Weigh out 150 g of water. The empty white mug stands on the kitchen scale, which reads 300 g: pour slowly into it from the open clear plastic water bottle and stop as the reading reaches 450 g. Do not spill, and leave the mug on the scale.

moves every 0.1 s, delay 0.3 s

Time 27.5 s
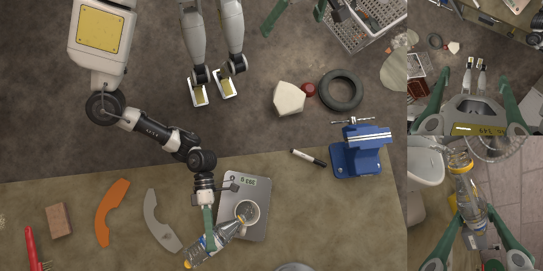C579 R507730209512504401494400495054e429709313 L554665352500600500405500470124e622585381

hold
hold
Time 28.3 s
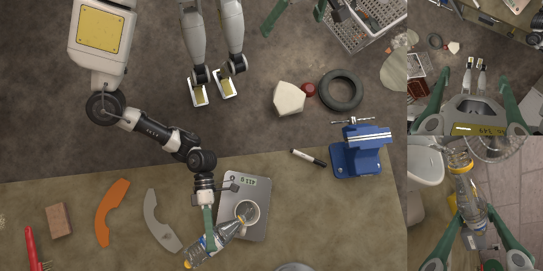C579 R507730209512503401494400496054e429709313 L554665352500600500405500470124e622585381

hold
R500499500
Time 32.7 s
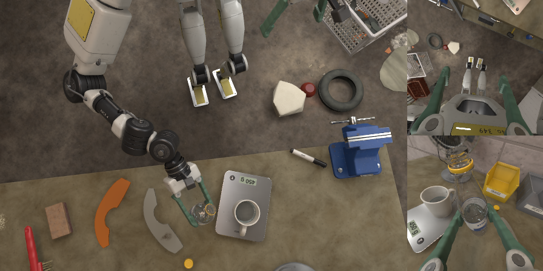C579 R501731231542548423423475441054e407720332 L554665352500600500405500470124e622585381

R498504510507500492500
R499513507504500494500
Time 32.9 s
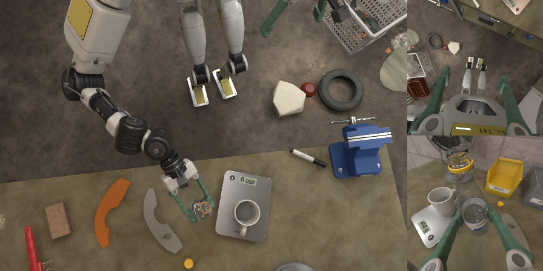C579 R500731234547549427421486440054e405720333 L554665352500600500405500470124e622585381

R499520504502500497500
R500520501
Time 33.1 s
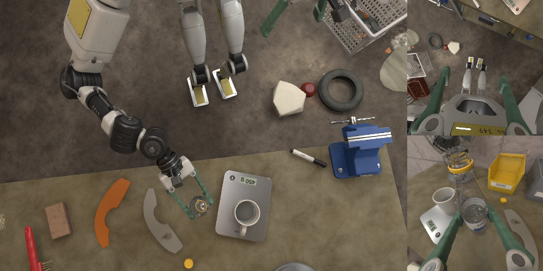C579 R500731237550550430420495440054e404720334 L554665352500600500405500470124e622585381

R500517500
R500514501
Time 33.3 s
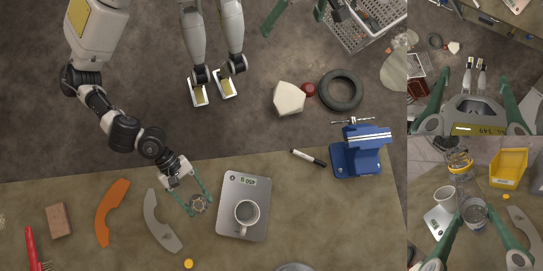C579 R499735238552550431420499440054e403721336 L554665352500600500405500470124e622585381

R500510501
R500504500
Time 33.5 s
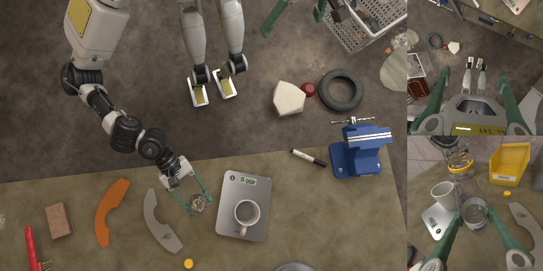C579 R499739238552550431420500440054e403723339 L554665352500600500405500470124e622585381

hold
hold
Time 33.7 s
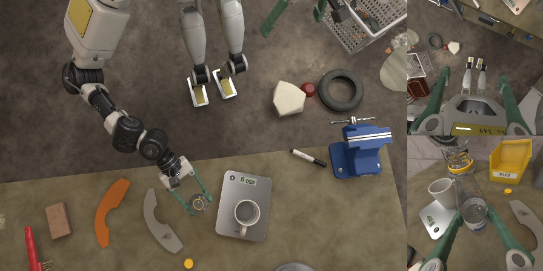C579 R499742238552550431420500440054e403724340 L554665352500600500405500470124e622585381

R500501500500500500540
R500501500500500500540
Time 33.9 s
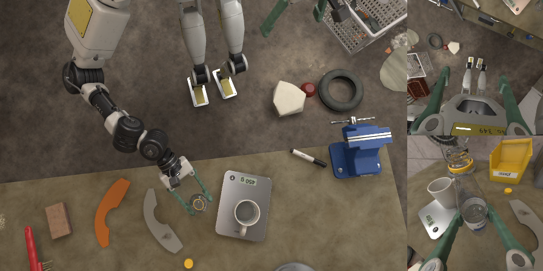C579 R499743238552550431420500440054e403725341 L554665352500600500405500470124e622585381

R500501500500500500540
R500500500500500500534
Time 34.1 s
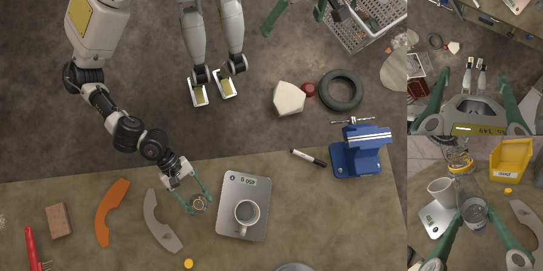C579 R499743238552550431420500440054e403725341 L554665352500600500405500470124e622585381

hold
hold
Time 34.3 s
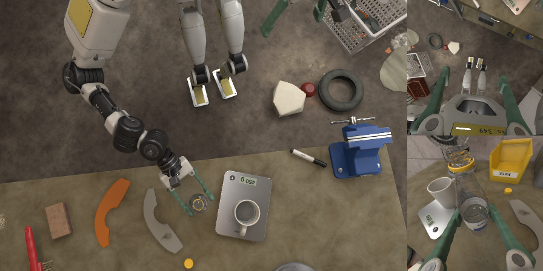C579 R499743238552550431420500440073e403725341 L554665352500600500405500470124e622585381

hold
hold
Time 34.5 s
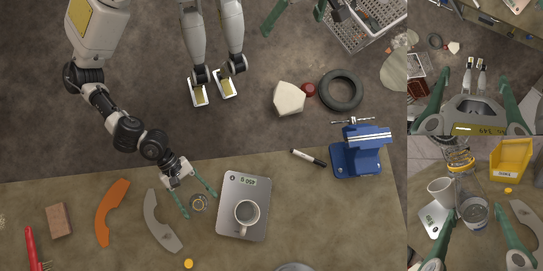C579 R499743238552550431420500440100e403725341 L554665352500600500405500470124e622585381

R497497504
R491492511
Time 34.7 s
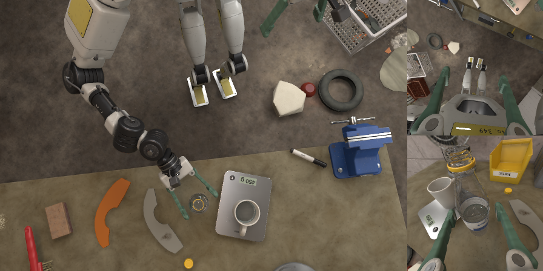C579 R499743238552550431420500440100e403725341 L554665352500600500405500470124e622585381

R486487518
R483484523
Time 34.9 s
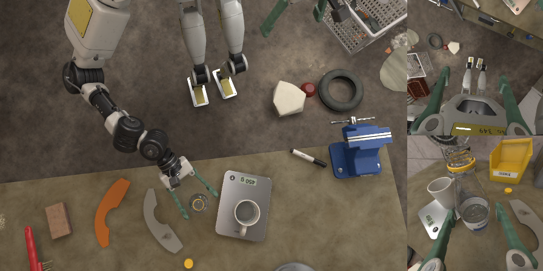C579 R499743238552550431420500440100e403725341 L554665352500600500405500470124e622585381

R482483523
R483484522
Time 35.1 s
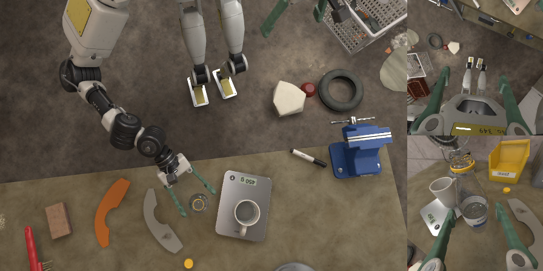C579 R497741241552550431420500440100e401724342 L555665352500600500405500470124e622585381

R485486519e476482507
R487488517e479482506
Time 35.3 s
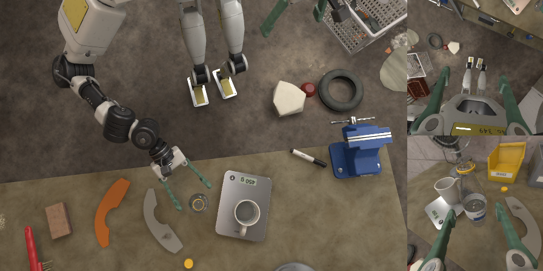C579 R493737247552550431420500440100e396722344 L554665352500600500405500470124e622585381

R491491513e486488505
R496496506e494495502
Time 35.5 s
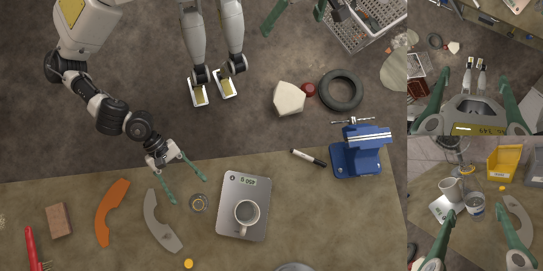C579 R489733251552550431420500440100e391719347 L554665352500600500405500470124e622585381

Re499499500
hold
